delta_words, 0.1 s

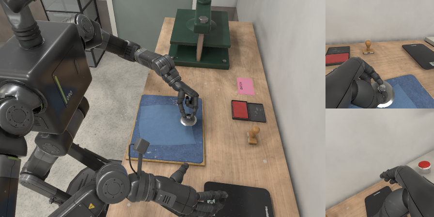R 94 542 261, 65 51 56, 68 -8 -73, 96, tips 15 -12 123, 21 106 124, 4 106 125, -13 107 122, -28 104 102. L 94 694 614, -3 74 -67, -99 7 12, 6, tips 14 -33 124, 15 -63 126, 7 -45 63, -10 -42 56, -22 -41 51. Camera 785, -1 73 68, 100 1 0

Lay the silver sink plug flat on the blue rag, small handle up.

R right 0 tipaway 0 L left 43 down 3 away 8 cw 2 close 6t501489497i502511497m500500500r500500500l501501501
